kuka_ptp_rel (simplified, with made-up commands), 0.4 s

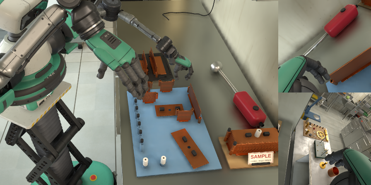R joints 123 34 -73 84 -96 103 -132, 480 -131 578, 0 0 -100, 100 0 0, 96, tips 15 -12 123, 21 106 124, 4 106 125, -13 107 122, -28 104 102. L joints 61 84 -75 100 50 -54 63, 483 491 131, 1 1 -100, -85 -53 -1, 31, tips 15 -24 124, 24 -70 125, 6 -70 125, -10 -40 66, -21 -39 59. Torso joints 387. Base. Camera 720 -552 990, -31 67 -68, 90 43 1

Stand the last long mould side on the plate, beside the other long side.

R: PTP_REL {A1 0.18, A2 -0.12, A3 0.06, A4 -0.10, A5 0.04, A6 0.15, A7 0.01}
L: PTP_REL {A1 5.82, A2 -16.27, A3 -2.84, A4 -14.83, A5 -0.64, A6 -2.89, A7 -2.22}
L: GRIP(30.7)
SET_torso({t1 -1.0})
